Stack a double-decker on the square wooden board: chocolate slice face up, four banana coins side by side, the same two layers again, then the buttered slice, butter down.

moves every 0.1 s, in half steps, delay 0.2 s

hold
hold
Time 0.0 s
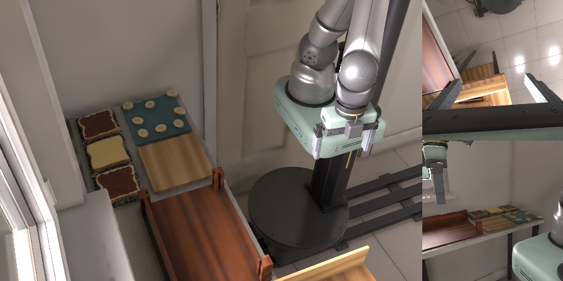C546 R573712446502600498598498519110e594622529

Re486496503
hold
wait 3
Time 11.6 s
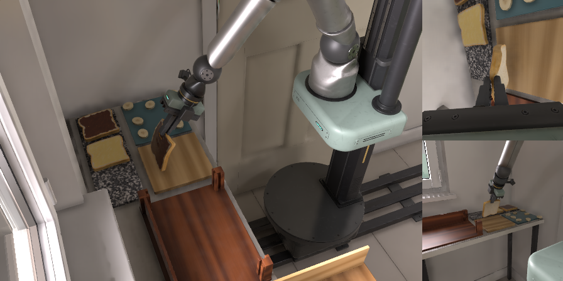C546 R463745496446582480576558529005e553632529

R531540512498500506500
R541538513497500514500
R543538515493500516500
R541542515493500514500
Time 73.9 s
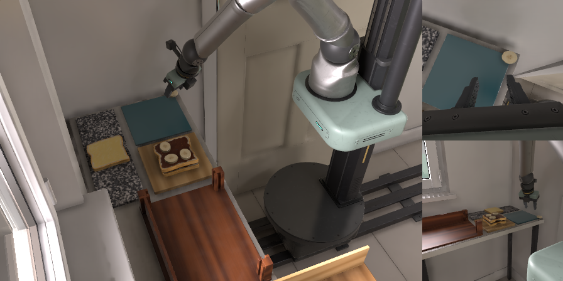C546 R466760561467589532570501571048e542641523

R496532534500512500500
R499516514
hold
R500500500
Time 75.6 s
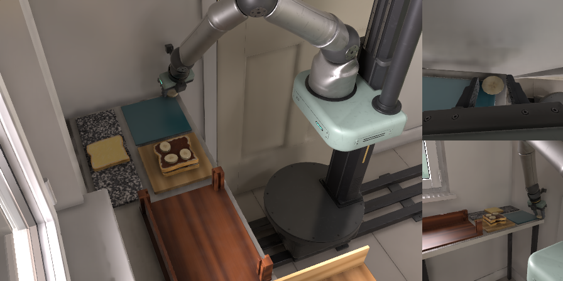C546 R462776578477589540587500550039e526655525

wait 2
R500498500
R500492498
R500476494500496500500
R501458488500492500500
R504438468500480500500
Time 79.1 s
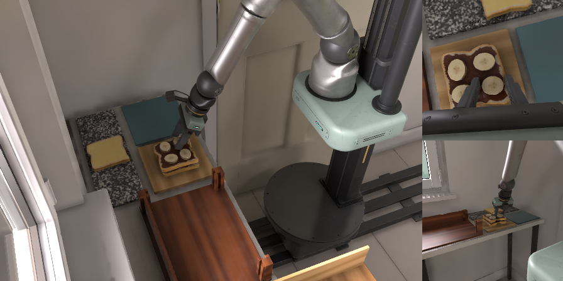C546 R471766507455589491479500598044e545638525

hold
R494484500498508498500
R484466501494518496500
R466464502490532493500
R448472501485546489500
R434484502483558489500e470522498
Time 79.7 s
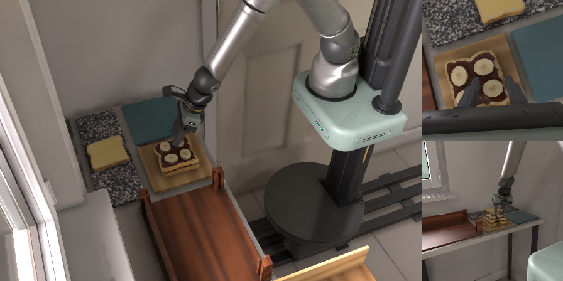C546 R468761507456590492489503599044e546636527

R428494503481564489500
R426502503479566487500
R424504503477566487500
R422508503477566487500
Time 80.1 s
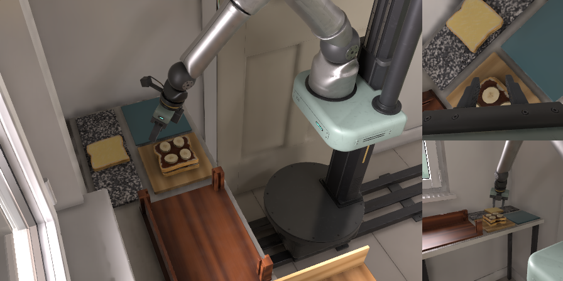C546 R454758507462593498534515593044e540641527

R424514501475564486500
R430520498473558488500
R436526502475552490500
R452528501481538491500
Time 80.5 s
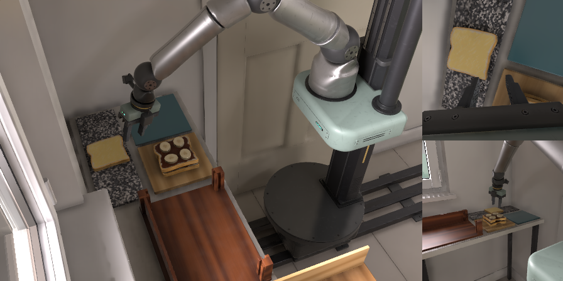C546 R437760507472596498576523561044e528652525

R468526500486524493500
R484514499
R494504500498502500500
hold
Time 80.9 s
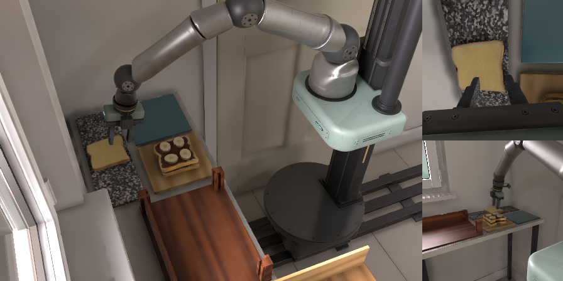C546 R427766507478597491590524536044e518664527

hold
R498512502502500496500
R494524502502500494500
R490532503503500492500
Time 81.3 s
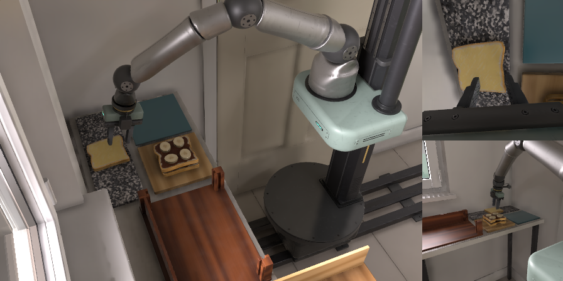C546 R427766507478597491590524536044e518665527

R492532503503500492500
R494532502503500492500
R496526504504500494500
R502514506502500496500
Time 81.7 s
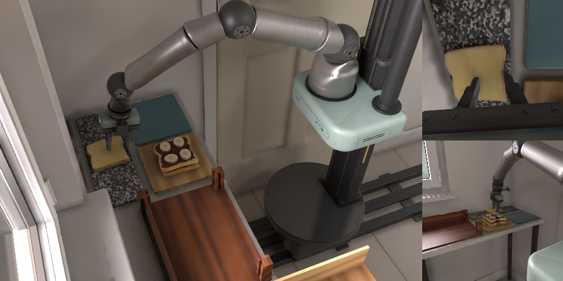C546 R425773508484598494591517537044e514672526

R512504505500500500500
R518502507496500506500
R518504507495500512500
R512506507491500523500
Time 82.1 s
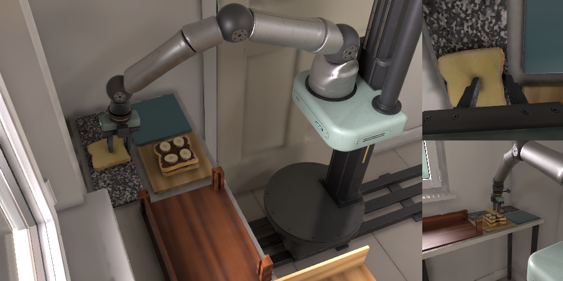C546 R426776509486599495592515537044e513675526

R506508502490500529493
R504504502493500520500
hold
R500500500500500500497
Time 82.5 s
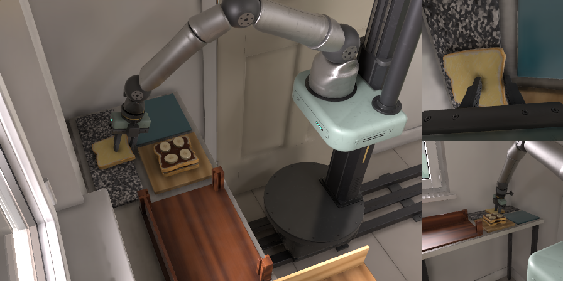C546 R429777510471595489588532535038e516666529

hold
hold
hold
R498496498498500504500
R498490498497500508500
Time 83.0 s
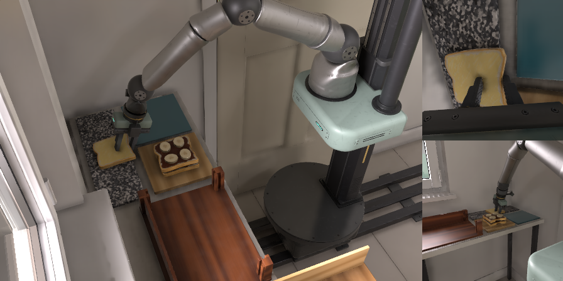C546 R429777510468594488587535535035e517664530

R496488498495500510503
R494488498497500510490
R496492500498500506470
hold
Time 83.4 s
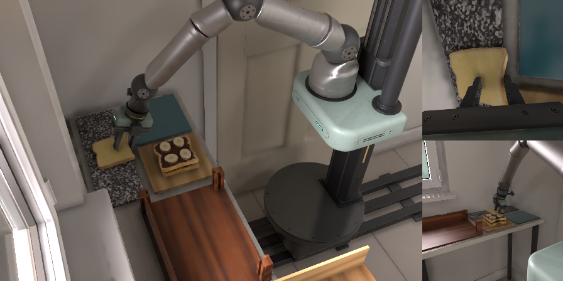C546 R428775510462591485585541534038e518662532

hold
hold
hold
R496482498498500504500
R494458498497500508500
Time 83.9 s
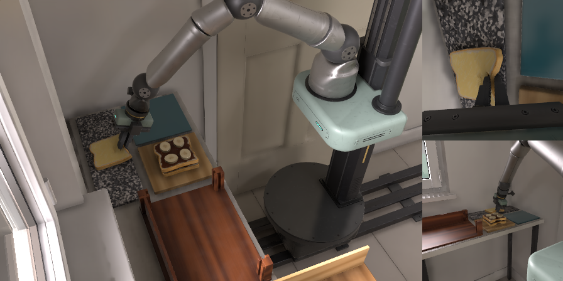C546 R428774510460591485584542534006e518661532

R490438497497500508500
R486426493496500506500
R479416491
R480410493500500498500
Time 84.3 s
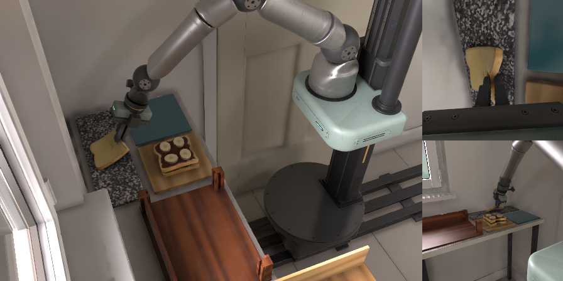C546 R426764509456588483582547533006e521657534

R492410495502498498500
R504414498504494498500
R514432497506482498500
R516456497510472495500
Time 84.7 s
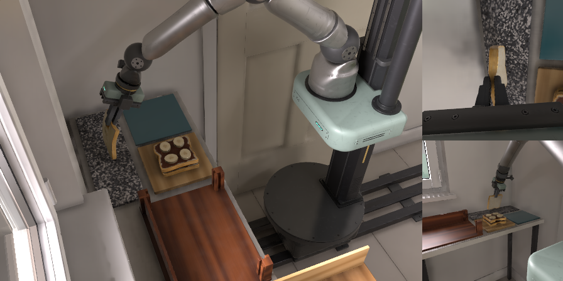C546 R424745508456588482581547534006e526650533

R516474495510468495500
R515486491510466495500
R514492493512466495500
R515494491512462495500
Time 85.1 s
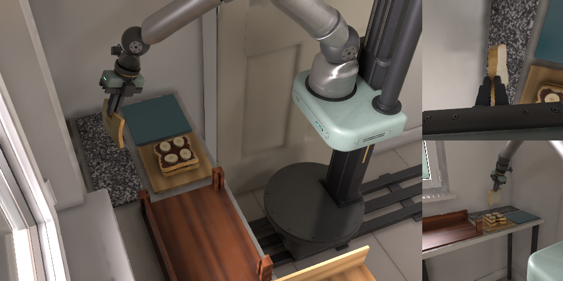C546 R427736506463591480574542553006e530646536

R519496491516452493500
R523494490519442491500
R527494484521430491500
R531494486523422490500
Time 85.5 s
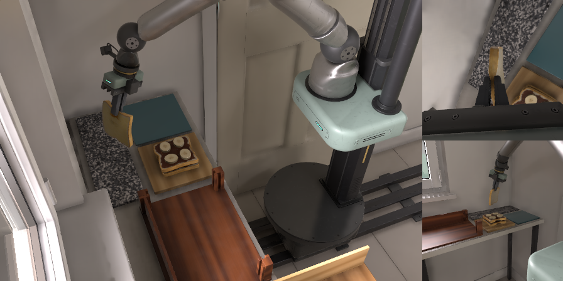C546 R431734505474594480553531579006e528647538

R531492488525420490500
R533492488528418492500
R533496488526416498500
R531496488522418503500
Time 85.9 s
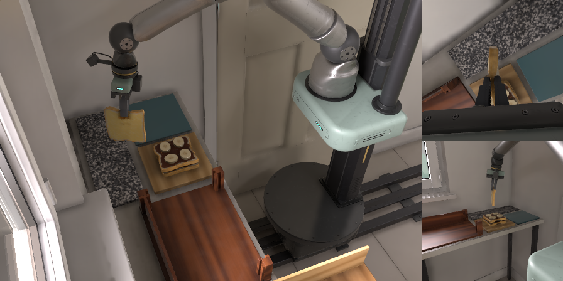C546 R437733502489598486507515599006e526650538

R531498490521418509500
R531502490519418513500
R531502488515418517500e533464514
R529504486513418521500e537460522
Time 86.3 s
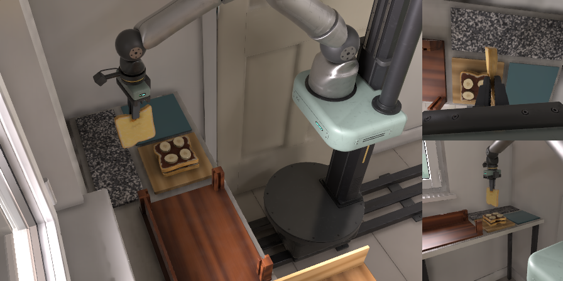C546 R445732500490600500440494580006e528648537

R529504486512418523500
R533504484510418523500
R533504486508418524500
R531504484508422524500
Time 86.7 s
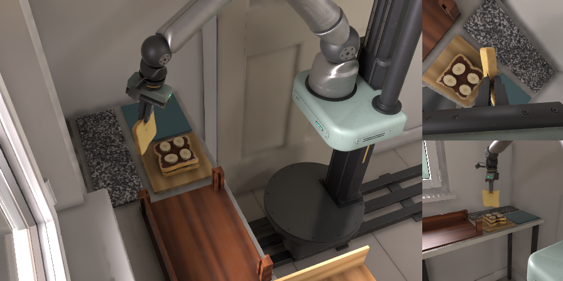C546 R452733496474597498407476528006e536640540

R527504486507432522500
R523504488507444518500
R517502491505458512500
R512500493503472508500
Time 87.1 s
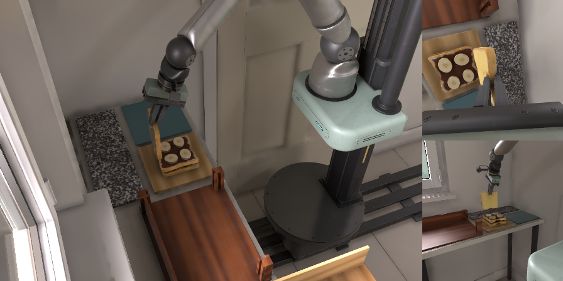C546 R458734493462591485412460474006e542633547

R506500498500486504500
hold
hold
hold
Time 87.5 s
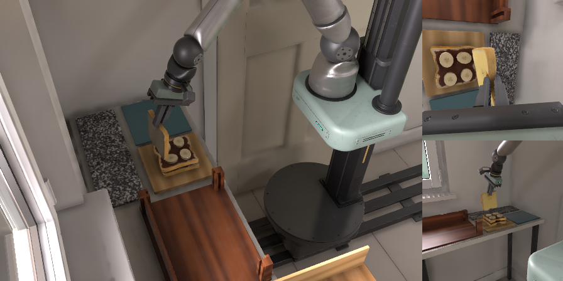C546 R460734492461590480421456458006e544632550

hold
hold
hold
hold
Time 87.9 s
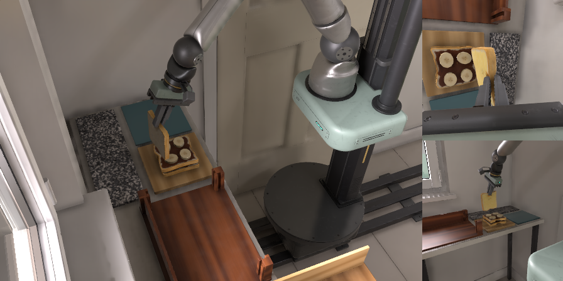C546 R460734492461590480421456458006e544632550

hold
hold
hold
hold
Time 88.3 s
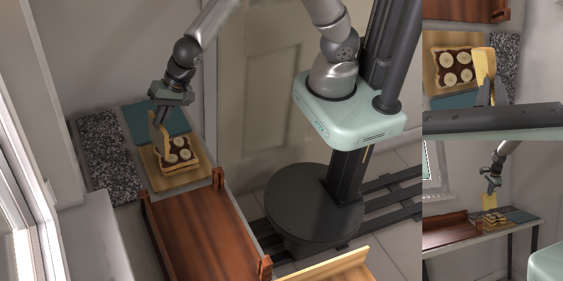C546 R460734492461590480420456458006e544632550

hold
hold
R502516500498500502500
R506534504498500506500
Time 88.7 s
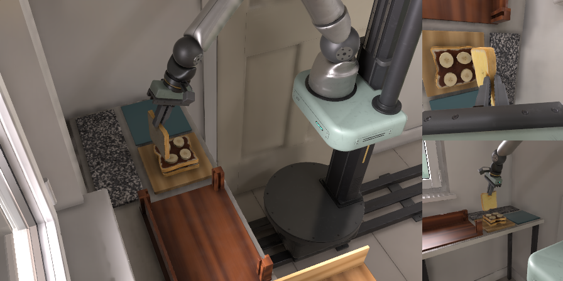C546 R460734492461590480420456458006e544632550

R517538509497500510500
R529532514493500514500
R533526518491500517500
R533522516493500514500
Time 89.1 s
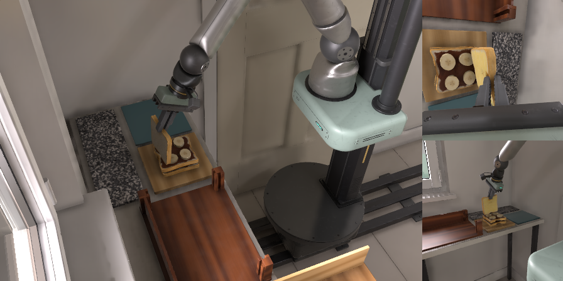C546 R463741494456587478423450460006e544632548

R535518514493500512500
R537522516493500514500
R537530520493500514500
R533538520495500512500e513512447
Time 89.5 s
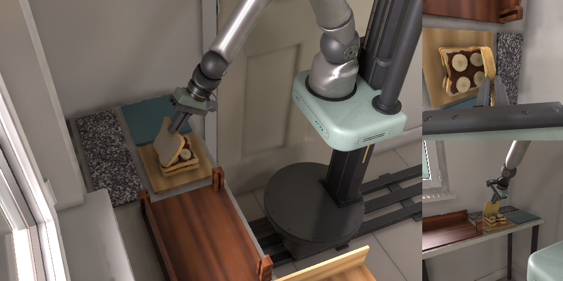C546 R471746497447580472429440463006e553629538

R529544522497502508500
R525546516
R519544511
R512540507
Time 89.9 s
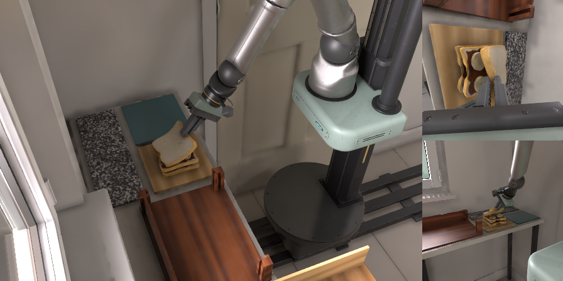C546 R478754502441574469434433466006e557631526

R508534503502500500513
R504518502
R502502500
R502496500
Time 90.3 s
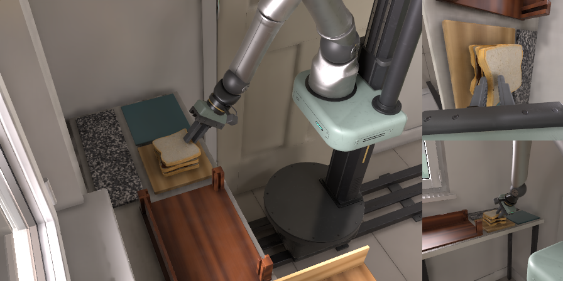C546 R481762503441574470434433465019e553636519

hold
hold
R512490507
R523476513
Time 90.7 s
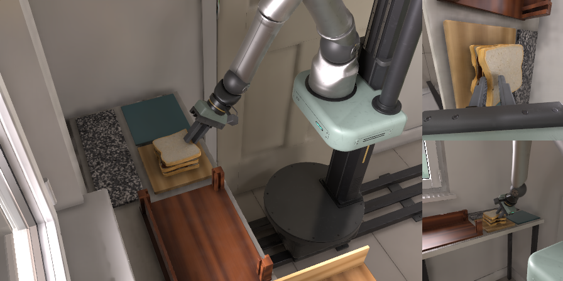C546 R481762503441575470434433465019e553636519

R519456509498502500500
R506440504498504500500
R496428502500506500500
R490428499500506500500
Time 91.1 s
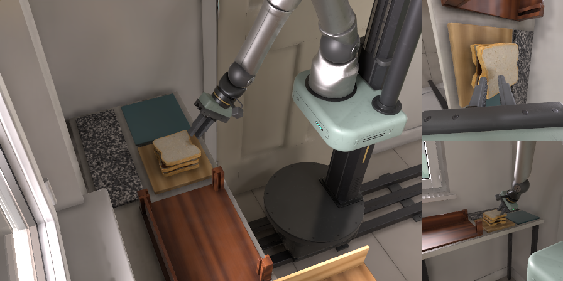C546 R484755505440574470434433467019e558631524

R488442495500506500500
R490460497
R496480498
R498492500
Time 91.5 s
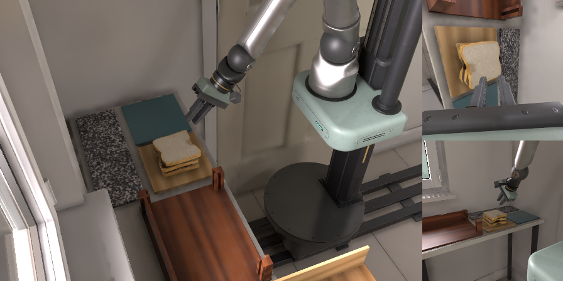C546 R482742504439574472433433469019e569624534

hold
hold
R500500500500500500540
R500502500500500500540
R500500500500500500540
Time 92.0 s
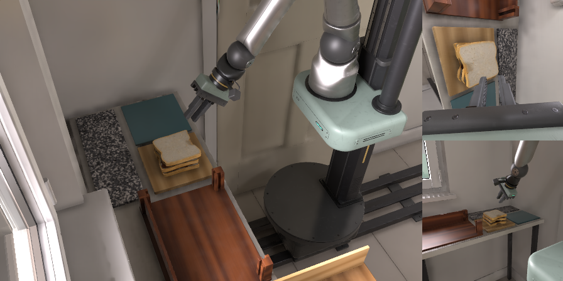C546 R482739504439574472432433469019e570623536

R500500500500500500523
hold
hold
hold
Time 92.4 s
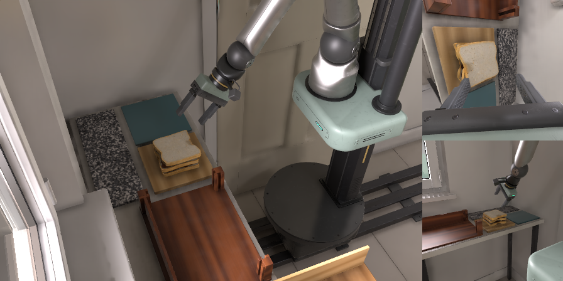C546 R482739504439574472432433469080e570623536

hold
hold
hold
hold
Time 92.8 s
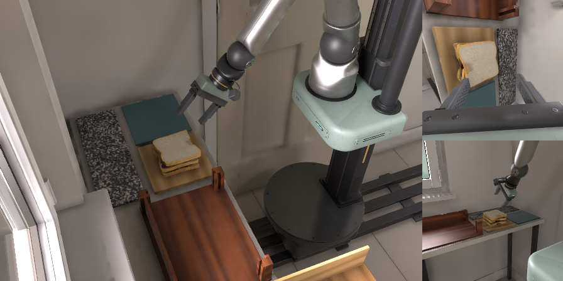C546 R482739504439574472432433469080e570623536

hold
hold
hold
hold
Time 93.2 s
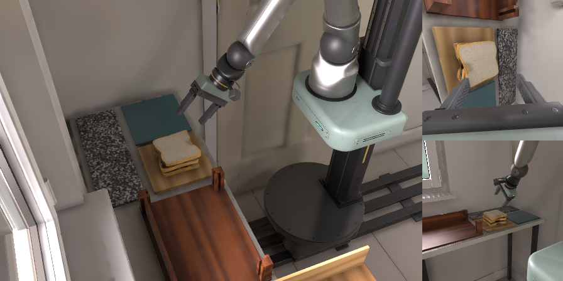C546 R482739504439574472432433469080e570623536

done
